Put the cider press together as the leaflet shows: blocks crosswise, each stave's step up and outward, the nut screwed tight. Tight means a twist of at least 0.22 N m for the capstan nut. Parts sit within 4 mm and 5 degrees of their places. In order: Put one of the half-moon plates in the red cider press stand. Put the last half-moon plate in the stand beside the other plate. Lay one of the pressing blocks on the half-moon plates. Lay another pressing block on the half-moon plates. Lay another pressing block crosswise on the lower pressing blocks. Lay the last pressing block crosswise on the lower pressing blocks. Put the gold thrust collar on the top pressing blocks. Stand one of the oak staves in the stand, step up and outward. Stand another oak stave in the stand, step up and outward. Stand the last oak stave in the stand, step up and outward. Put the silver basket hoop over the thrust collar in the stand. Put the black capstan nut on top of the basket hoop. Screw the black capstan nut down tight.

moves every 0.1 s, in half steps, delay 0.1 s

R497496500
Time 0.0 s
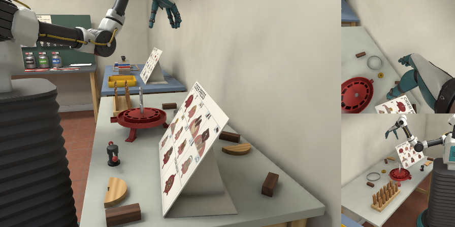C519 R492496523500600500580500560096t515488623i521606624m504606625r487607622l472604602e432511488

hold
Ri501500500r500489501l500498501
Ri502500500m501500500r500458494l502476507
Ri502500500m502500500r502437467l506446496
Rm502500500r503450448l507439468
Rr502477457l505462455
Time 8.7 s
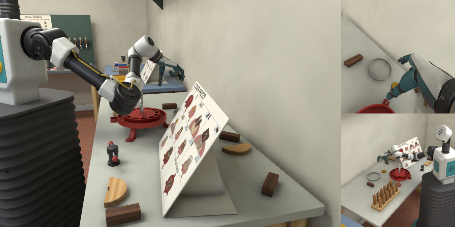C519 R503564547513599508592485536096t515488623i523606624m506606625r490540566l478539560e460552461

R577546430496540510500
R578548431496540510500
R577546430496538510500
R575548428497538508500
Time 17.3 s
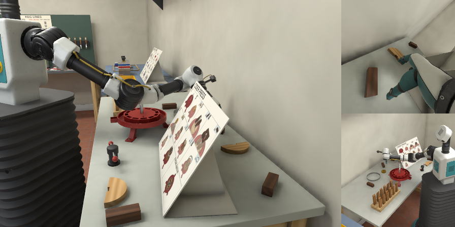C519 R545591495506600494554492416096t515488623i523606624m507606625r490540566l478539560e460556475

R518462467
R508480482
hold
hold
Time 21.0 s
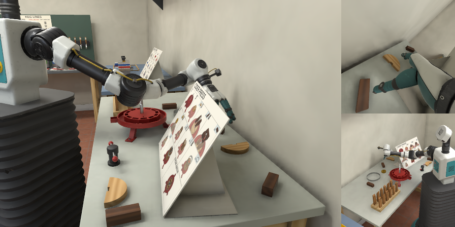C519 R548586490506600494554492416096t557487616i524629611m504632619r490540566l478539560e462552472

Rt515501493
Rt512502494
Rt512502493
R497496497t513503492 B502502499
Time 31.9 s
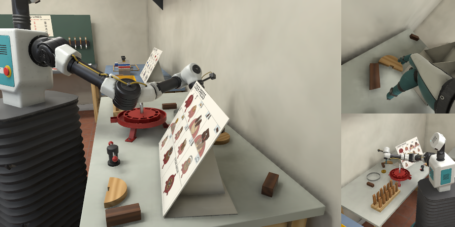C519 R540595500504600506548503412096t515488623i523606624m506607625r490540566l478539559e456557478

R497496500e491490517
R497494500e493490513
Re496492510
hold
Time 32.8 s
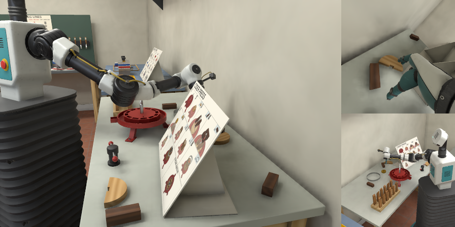C519 R540595500504600506548503412096t515488623i523606624m506607625r490540566l478539559e454555481

R496494501
B499499500
R496496504 B497498501
R496496507 B496497501
R494496508 B495497501
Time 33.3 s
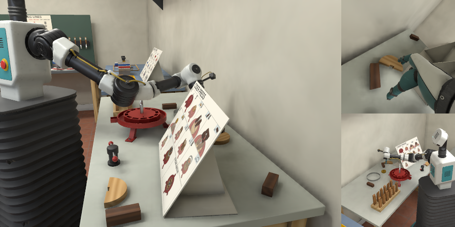C519 R540595500504600505548503412096t515488623i523606624m506607625r490540566l478539559e454556481

R496494510 B494496501
R495494513500502500500 B492495501
R495496515 B491494502
R497496517 B491494502
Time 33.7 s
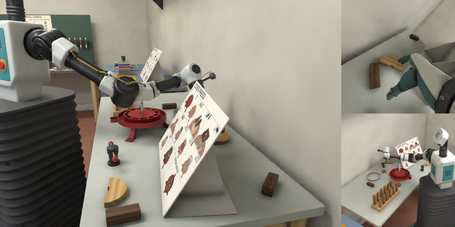C519 R540595500504600505547503412096t515488623i523606624m506607625r490540566l478539559e454557481

R495496518 B490494502
R495496521 B489493502
R494494522 B488492503
R495494521501502499500 B488492503
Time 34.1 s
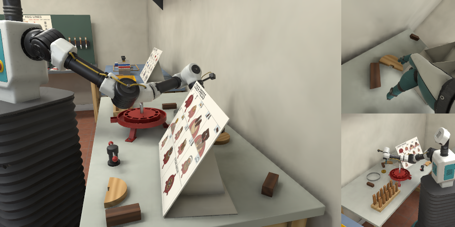C519 R540594500504600505548503412096t515488623i523606624m506607625r490540566l478539559e454558482

R495498521 B487491502
R495496524 B486491502
R494496525 B486491503
R492494527500502500500 B485491503
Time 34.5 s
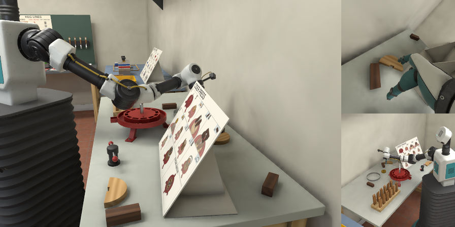C519 R540595500504600506548503412096t515488623i523606624m506607625r490540566l478539559e454560482

R494494528 B485490503
R495496527 B485490503
R495498527 B486490503
R495496527499502499500 B486491503
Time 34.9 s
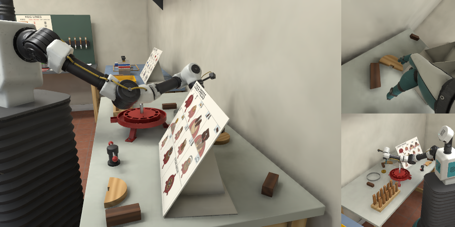C519 R540595500504600506548503412096t515488623i523606624m506607625r490540566l478539559e454560482

R495494527 B485491503
R494496525 B485491503
R494496522 B486490503
R497496523500502500500 B487491503
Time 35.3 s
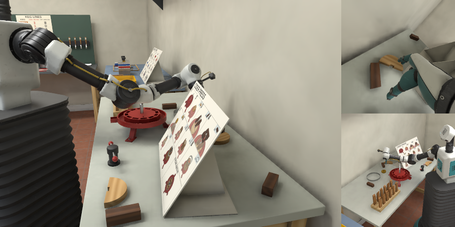C519 R540594500505600505548502412096t515488623i523606624m506607625r490540566l478539559e454559482

R497496525 B487491503
R494494522 B488492502
R492494521 B489493502
R495496518 B489493502
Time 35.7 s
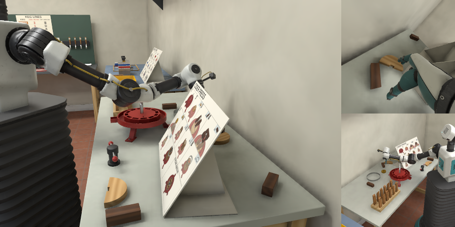C519 R540594501504600505548503412096t515488623i523606624m506607625r490540566l478539559e454558483

R495496518 B490494502
R495496515 B491494502
R495496513500502500500 B492495502
R497496511 B493495502
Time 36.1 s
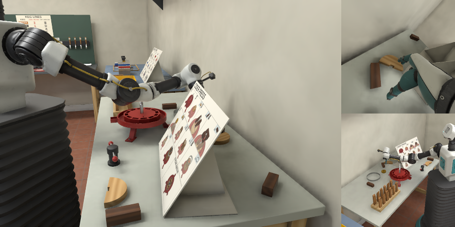C519 R540594501504600505548503412096t515488623i523606624m506607625r490540566l478539559e454557483

R497496508 B495496501
R496496507 B496497501
R494496506 B497498500
B497499500
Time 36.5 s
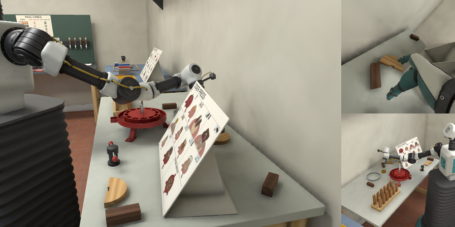C519 R540595501504600505548503412096t515488623i523606624m506607625r490540566l478539559e454556483

R497494500
hold
hold
hold
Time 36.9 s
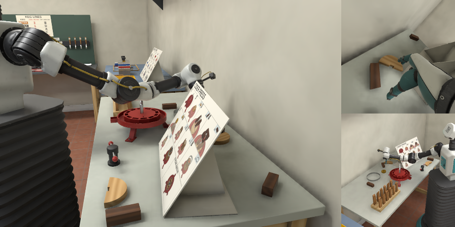C519 R540594501504600505548503412096t515488623i523606624m506607625r490540566l478539559e454556482

R502494487500498497500t500514501i500487501m500489500
R509494475497494494500t500515501i500486501m500487500
R518502455496490490500t500513501i500488500m500488500
R526514443496486487500i500496500
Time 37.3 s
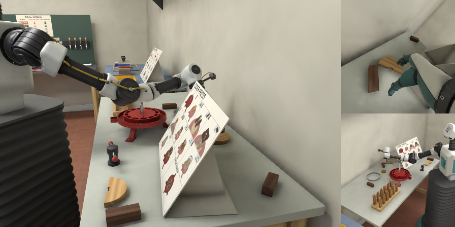C519 R543595496508600504551499414076t515502626i523591625m506594625r490540566l478539559e455558477

R527522436496484484500i500497500m500495500
R526526440496484484500i500499500m500499500
R517528459497488489500t500504501i500493500m500492500r500500499
R508524479t500501500i500499500m500498500
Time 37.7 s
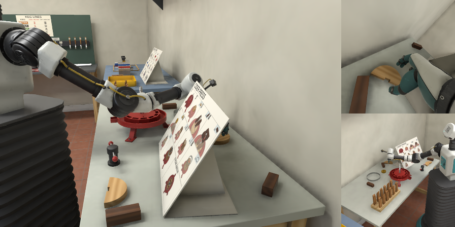C519 R548601485517599503559492420070t515504625i523588625m506590625r490540566l478539559e454563464

R500512494t501511500i500496500m500495500r500500499
R497502497t500499499i500503500m500502500r500500501
Rr500500501
hold
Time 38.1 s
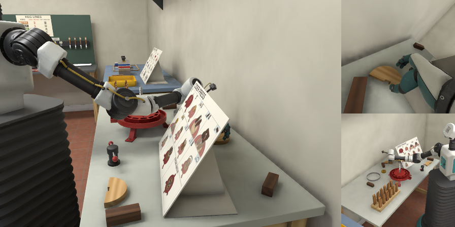C519 R549603484517598503560492420066t515507624i523588626m506588625r490540566l478539559e454564463

hold
hold
R497498500
Re497490508
Re494480511
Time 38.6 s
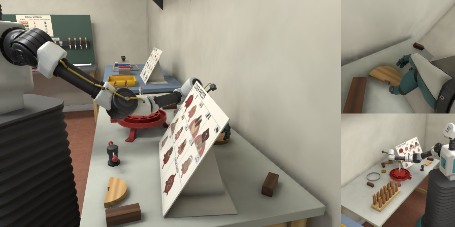C519 R549603484517599503560492420069t515505624i523588626m506589625r490540566l478539559e454563464

Re494472511
R496494498e494474511
Re497482508
hold
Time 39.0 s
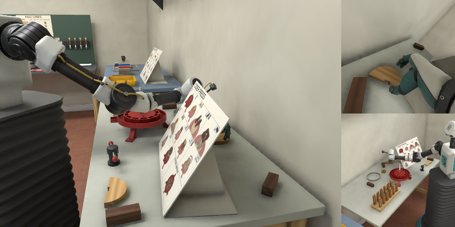C519 R549603484517598503560492420069t515505624i523588626m506589625r490540566l478539559e453559465

hold
hold
hold
hold
R497506497499500499500
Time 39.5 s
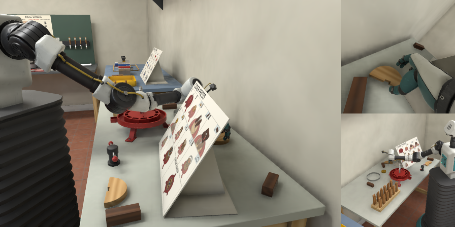C519 R549603484517598503560492420069t515505624i523588626m506589625r490540566l478539559e453559465

R497516497
R496522498500498497500
R497518500
R496510498
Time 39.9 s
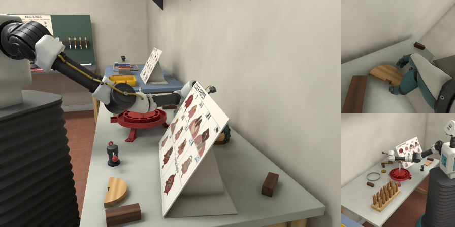C519 R549607484518598502560491421069t515505624i523588626m506589625r490540566l478539559e452560466

hold
hold
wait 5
Rt500513500i500489500m500488500
hold
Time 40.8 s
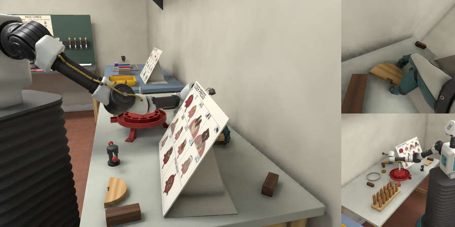C519 R549608484518598503560491421068t515505624i523588626m506588625r490540566l478539559e451560466

Rt500512500i500489500m500488500
Rt501500500i500500499m500501500
Rt501504500i500498500m500501500r500500498l501500499
Rt501510499i499495499m500499499r500500497l501500497
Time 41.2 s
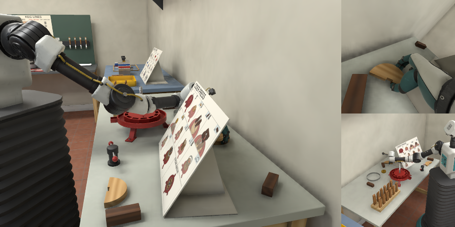C519 R549608484518598503560491421052t515513625i524581625m506579625r490540566l478539559e451560466

Rt501512499m500496499
Rt501513498i499491499m500494499r500500497l501500497
Ri500490499m500494499r500500497
Rl501501498
Rr500500497l500500498
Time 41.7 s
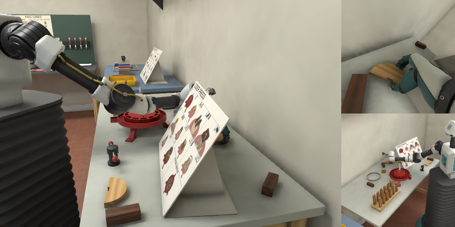C519 R549608484518598503560491421049t515515624i524581625m506576625r490540561l479539555e451560466

Rt501513498l500500498
hold
Rr500501497l500501498
R499484499
R499466499
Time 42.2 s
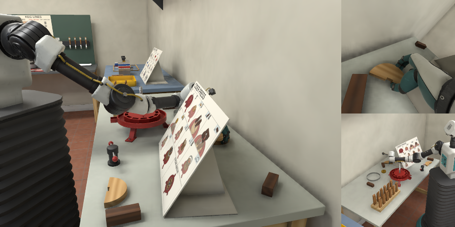C519 R549607484518598503560491421049t515515624i524580625m506576625r490541557l479540552e452560466

R501450499504500499500
R506442497510496496500r500501499l500501499
R498446504513490496500
R478462521509482497500
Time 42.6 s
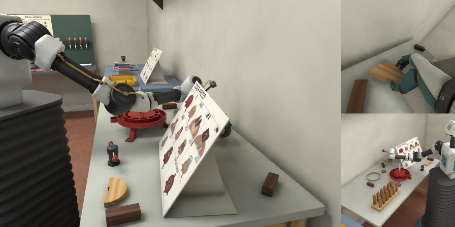C519 R550598484520598508562494422049t515515624i524580625m506576625r490541556l478541551e453559460

R454478538506474500500t502513498i498491499r499502499l500501500
R434484552503466500500
R424486556504462502500
R421486559504460502500
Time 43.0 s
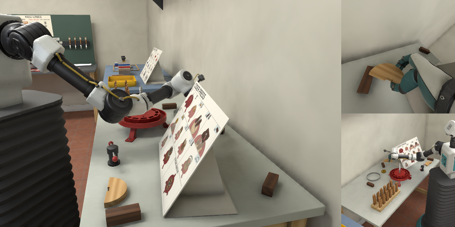C519 R539595494518597515578496437049t515515624i523580625m506576625r490543556l478542551e450563449

R417480552504460502500
R408476540501460501500
R400470526500460500500
R393466518500458500500
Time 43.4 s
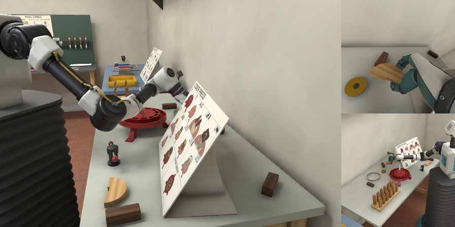C519 R520591503513597521592496461049t515515624i523580625m506576625r490543556l478542551e447563436

R392466520499458501500
R392470525496460501500
R393476535494462500500
R394480543493462498500
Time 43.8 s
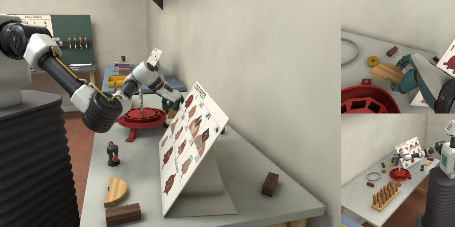C519 R498585508507598521599495489049t515515624i523580625m506576625r490543556l478542551e446560425

R398486547493462496500
R404490544493464496500
R418496536493470496500
R441504525496480496500
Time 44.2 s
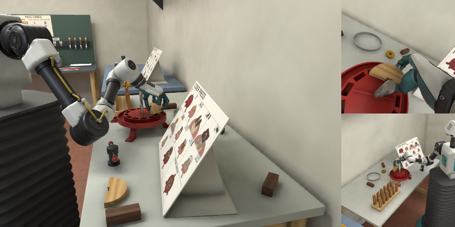C519 R481583515505598518599492512049t515515624i523580625m506576625r490543556l478542551e433575434

R466506516497488497500
R486502508
R496498501
hold
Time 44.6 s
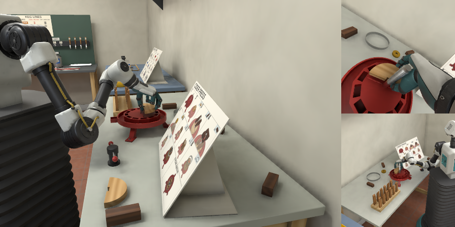C519 R475584518506598517598491519049t515515624i523580625m506576625r490543556l478542551e422583442

hold
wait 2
R498498504
R498500504
hold
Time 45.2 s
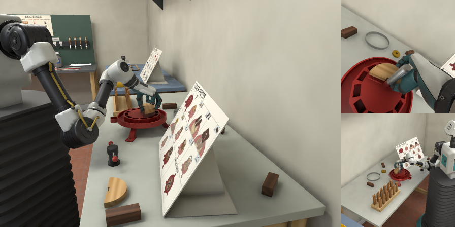C519 R475585518506598517598491519049t515515624i523580625m506576625r490543556l478542551e421583443

hold
hold
R494500500503502503500
R490504498504502504500
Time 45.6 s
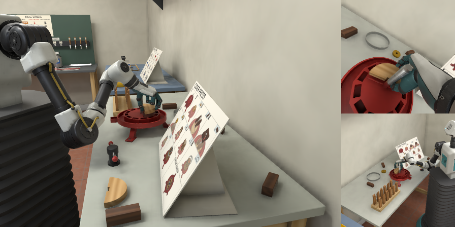C519 R475585518505598518598491519049t515515624i523580625m506576625r490543556l478542551e421583442

R492510497
R494512500
R496508501
hold
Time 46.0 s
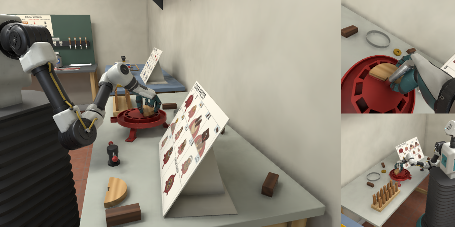C519 R474587518504598519598493518049t515515624i523580625m506576625r490543556l478542551e420583440

Rt500513498
hold
R499498501t500510499i500493500m500497499
Rt500503500i500498500m500499500
R497498500t500499500i500501500m500501500
Rt500497500i500503500m500503500
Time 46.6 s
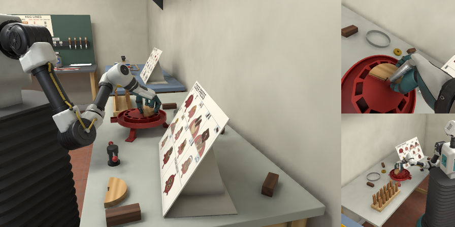C519 R474588518504598519598493518050t515514624i524581625m506577625r490543556l478542551e420583440

Rt500495500i500505500m500505500
Rt500491500i500508500m500510500r500498504l501498503
Ri500504500r500499504l500499503
Rt500496500r500498507l501498506
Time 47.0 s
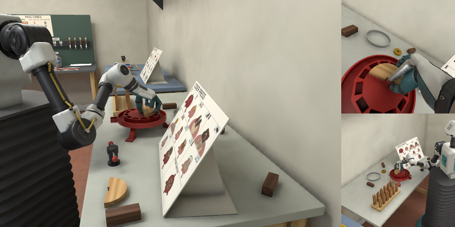C519 R474588518504598519598493518064t515507624i524588625m506585625r490542558l478541552e420583440

Rr500500504l500499503
Rt500501500r500500503
R499494501r500500502l500500502
R497480500r500500502
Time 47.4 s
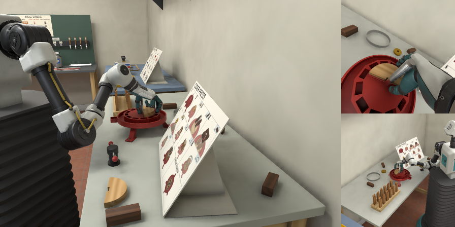C519 R474588518504598519598493518068t515505624i524588625m506588625r490541563l478540556e420583440

R496464498r500500502
R490448498501492501500l501500501
R483438500501484504500r500499501l501500501
R477430505500474506500
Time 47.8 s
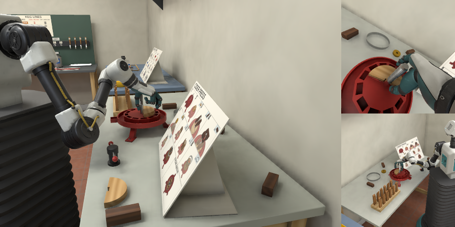C519 R473582517503598519598493520067t515506624i524588625m506588625r490541565l478540558e424581440

R473428512498468507500r500499501l500500501
R471430522497464508500
R472436532497462508500
R481440541497462506500
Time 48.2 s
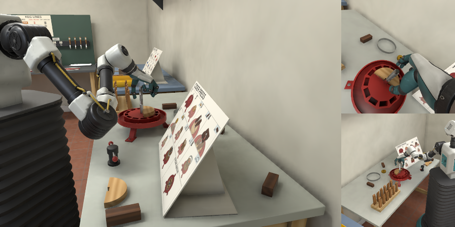C519 R468567519494598518590498543067t515506624i524588625m506588625r490540566l478539559e448560431

R489440546498462504500
R504444545501464501500
R523446539503464497500
R545454529502466493500
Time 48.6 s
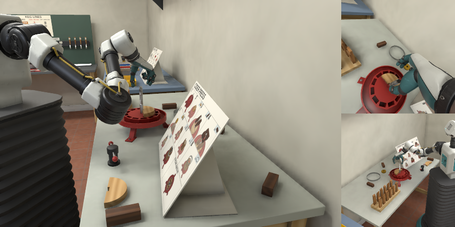C519 R466557526488598514578500563067t515506624i524588625m506588625r490540566l478540559e455554436

R555462523503470492500
R550472518504478493500
R538480511503486494500
R520490506
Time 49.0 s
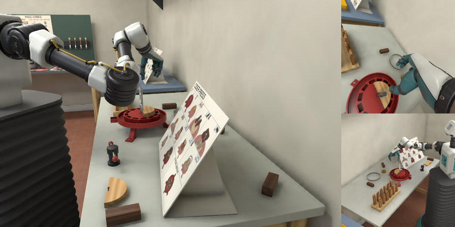C519 R477549531490599513562496578067t515506624i524588625m506588625r490540566l478540559e462538432

R507494504501498499500
hold
hold
R497496503
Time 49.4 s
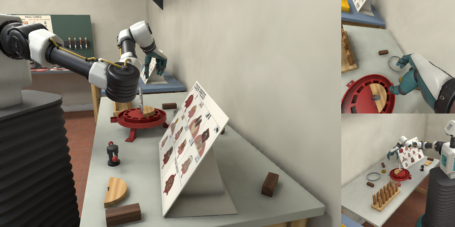C519 R479549531490599514560495580067t515506624i524588625m506588625r490540566l478540559e463537431

R496486501e497496503
R496468501e493488507
R496448501e490480512
R496444501e490480518
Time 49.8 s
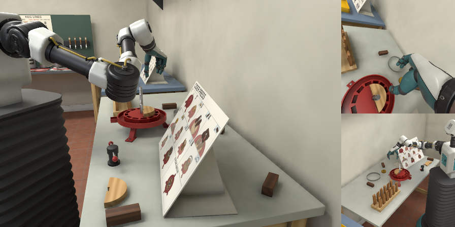C519 R479544531490599514560495580067t515506624i524588625m506588625r490540566l478540559e462535434

R497446503e490478518
R498456504e488476514
R500470503e490480507
Re494488500
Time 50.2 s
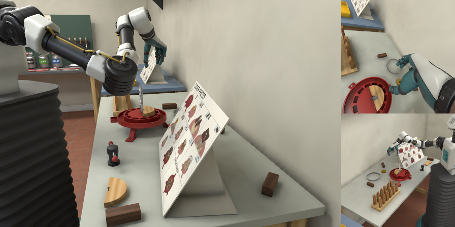C519 R479534531490599514560495580067t515506624i524588625m506588625r490540566l478540559e459531437

hold
hold
hold
hold
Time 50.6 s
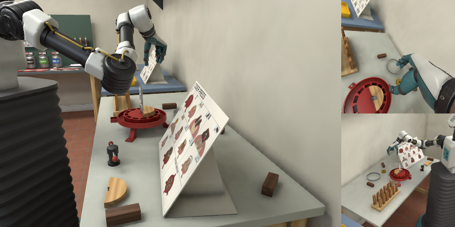C519 R479534531490599514560495579067t515506624i524588625m506588625r490540566l478540559e459531438

B499500500
B494499502
B485497505
R494494497 B475495508
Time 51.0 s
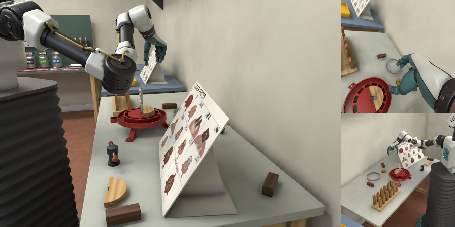C519 R479534531490599513560495580067t515506624i524588625m506588625r490540566l478540559e458531436

B465493510
B456491513
B448489515
B443488517
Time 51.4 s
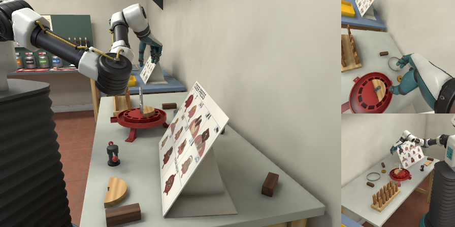C519 R472534520490599513557495582067t515506624i524588625m506588625r490540566l478540559e455530421

B439487519
B436486520
B434486520
B435487520
